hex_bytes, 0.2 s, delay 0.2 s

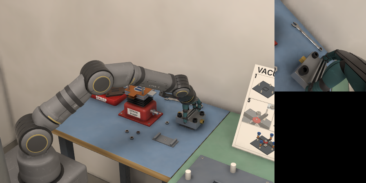R 167 989 1439, 0 100 0, 57 0 82, 70, tips 13 -1 105, 18 82 105, 3 83 105. Camera 1847, -2 52 85, 100 4 0

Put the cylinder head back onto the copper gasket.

8AF7D266880080080050C7F680D7F57F47F2800800800800
